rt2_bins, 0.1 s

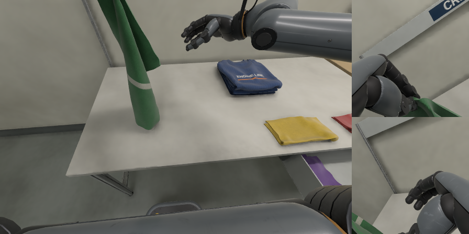R 568 -85 1183, 0 85 -53, 100 1 2, 51, tips 17 13 123, 27 81 125, 6 81 124, -16 81 121. L 542 112 1337, 35 -9 -93, -94 -3 -35, 0, tips 14 -42 123, 24 -50 125, 6 -52 125, -13 -47 121. Base. Head -5 52. Camera 125 -7 1364, 61 -5 -79, -9 -100 0

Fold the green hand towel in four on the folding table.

0 125 132 127 129 127 125 118 128 128 128 128 128 128 128 128 128 128 128 128 128 128 128 128 128 128 254 128 128 128 128 128 128 128 128 128 128 128 128 128 128 128 128 128
